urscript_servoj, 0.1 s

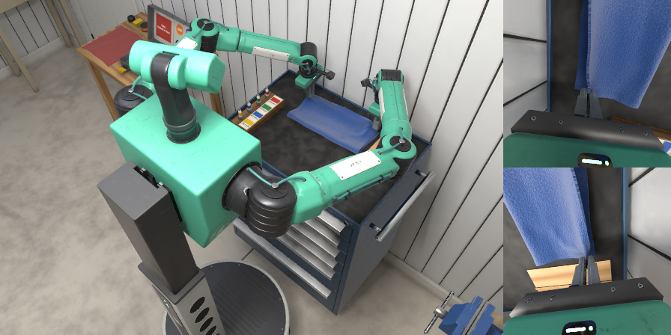R joints 76 18 -84 53 -100 86 -55, 754 -161 1012, -5 0 -100, 100 1 -5, 4. L joints 87 22 -106 71 -95 67 -39, 733 131 1016, 16 0 -99, -99 0 -16, 3. Torso joints 797. Base. Camera -299 -613 2175, 41 46 -79, 68 -73 -7
servoj([1.3348, 0.3187, -1.4676, 0.9300, -1.7406, 1.4934, -0.9679]) # right
rq_move(245) # right
servoj([1.5186, 0.3876, -1.8460, 1.2405, -1.6548, 1.1756, -0.6754]) # left
rq_move(248) # left
set_torso([0.797])
set_base([0.000, 0.000, 0.0000])

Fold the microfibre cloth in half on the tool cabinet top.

servoj([1.3390, 0.3201, -1.4661, 0.9347, -1.7375, 1.5006, -0.9658]) # right
rq_move(255) # right
servoj([1.5224, 0.3887, -1.8438, 1.2435, -1.6508, 1.1820, -0.6757]) # left
rq_move(255) # left
set_base([0.000, 0.000, -0.0002])
